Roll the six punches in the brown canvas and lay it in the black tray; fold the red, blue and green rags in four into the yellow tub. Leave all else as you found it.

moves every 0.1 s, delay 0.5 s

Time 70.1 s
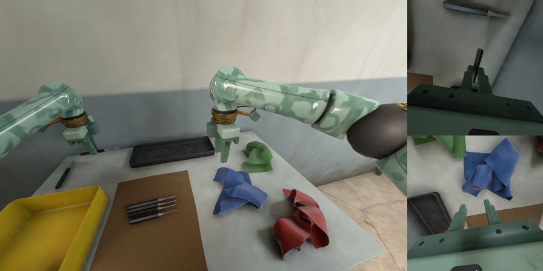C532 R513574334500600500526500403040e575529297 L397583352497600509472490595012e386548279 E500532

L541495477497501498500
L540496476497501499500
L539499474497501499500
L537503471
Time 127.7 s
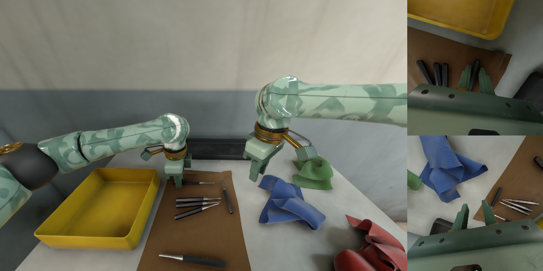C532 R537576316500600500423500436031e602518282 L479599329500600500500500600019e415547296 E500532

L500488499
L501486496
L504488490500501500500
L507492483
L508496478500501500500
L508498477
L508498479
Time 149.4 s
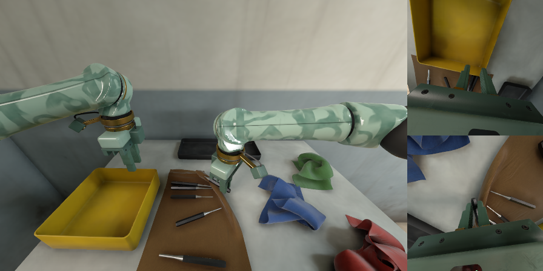C532 R516592317500600500441500419012e584527294 L450571321500600500501500600024e391531282 E500532

R499499505500488500500
R498499505500488500500
R498499504500488500500
R498499504500488500500
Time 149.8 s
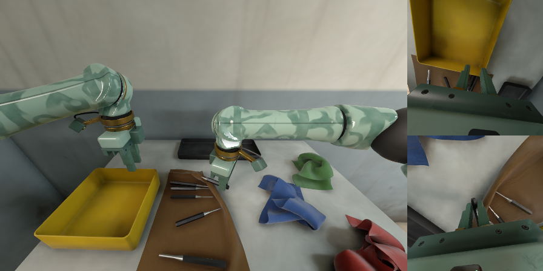C532 R515592320500600500457500410012e583530295 L450571321500600500501500600024e391531281 E500532

R498499505501488500500
R498500505501488500500
R499502504500490500500
R499505503500493500500
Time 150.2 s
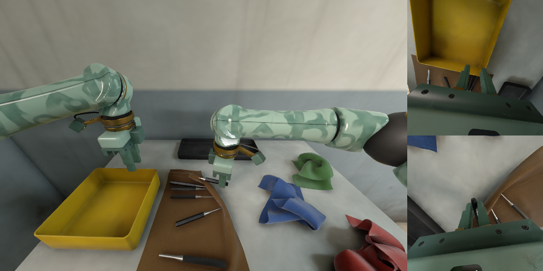C532 R514592322500600500474500403012e582532295 L450571321500600500501500600024e391531281 E500532

R499507501500496500500
R500508500
R500505500
hold
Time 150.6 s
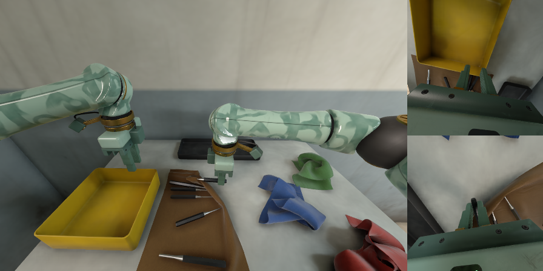C532 R514592324500600500492500400012e581534296 L450571321500600500501500600024e391531281 E500532

R500499499
hold
hold
hold
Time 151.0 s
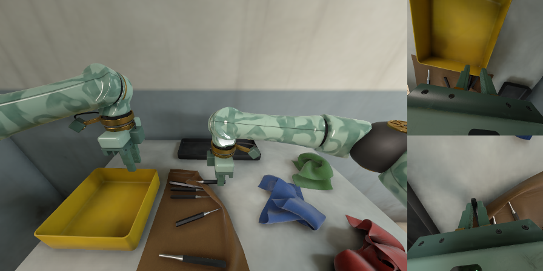C532 R513595325500600500499500400012e580537297 L450571321500600500501500600024e391531281 E500532

hold
hold
R501496499
R501492498
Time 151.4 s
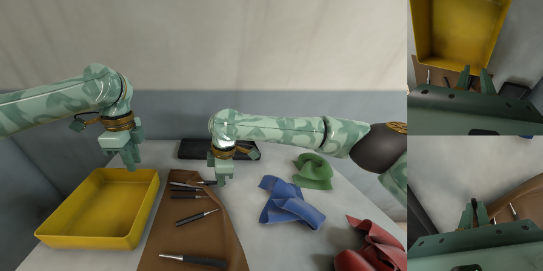C532 R513596325500600500499500400012e580537297 L450571321500600500501500600024e391531281 E500532

R501489496500501500500
R502488495500503500500
R502492496500506500500
R502496496500509500500
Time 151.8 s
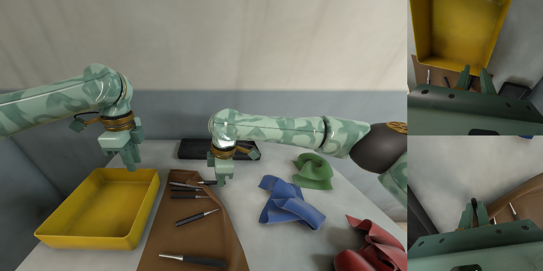C532 R513596325500600500499500400012e580537297 L450571321500600500501500600024e391531281 E500532

R502499495500510500500
R502499495500511500500
R502499496500511500500
R502499496500511500500
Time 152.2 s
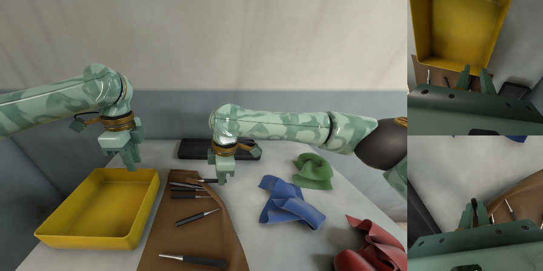C532 R514592324500600500497500400012e581534296 L450571321500600500501500600024e391531281 E500532

R502499495500510500500
R502499495500510500500
R502499496500510500500
R502499496500511500500
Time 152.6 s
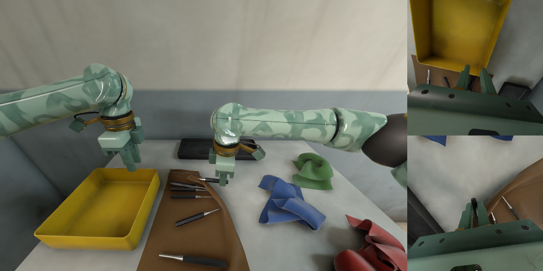C532 R515591322500600500483500401012e582532295 L450571321500600500501500600024e391531281 E500532

R502499496500511501500
R502499496500510501500e503501499
R502499496500510500500
R502500495500510500500
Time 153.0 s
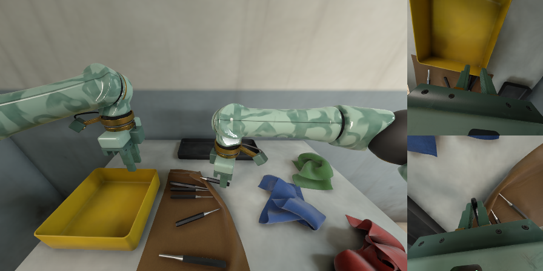C532 R516591321501600500467500405012e583530295 L450571321500600500501500600024e391531281 E500532

R502500495500510500500
R502499496500511500500
R501499496500511500500
R502499495500510500500
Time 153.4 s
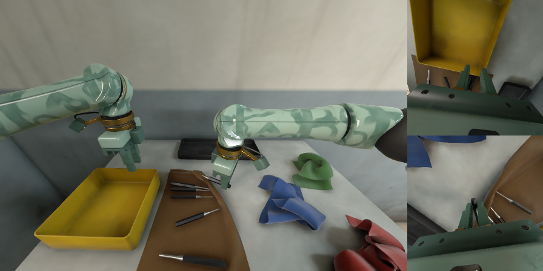C532 R517591319500600500453500412012e584529294 L450572321500600500501500600024e391531281 E500532

R502499495500510500500
R502499496500511500500
R502499496500511500500
R502499496500510500500
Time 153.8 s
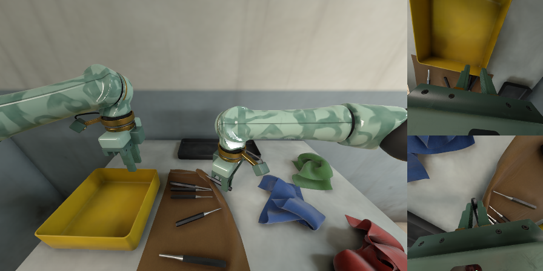C532 R517591318500600500439500421012e585528293 L450572321500600500501500600024e391531282 E500532

R502499495500510501500
R502499495500510501500
R502499496500511500500
R502499496500511500500
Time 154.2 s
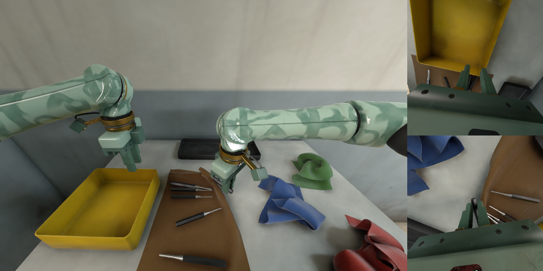C532 R518591316501600500427500431012e586526293 L450572321500600500501500600024e391531282 E500532

R501499495500510500500
R502499496500510500500
R502499496500511500500
R502499496500511500500
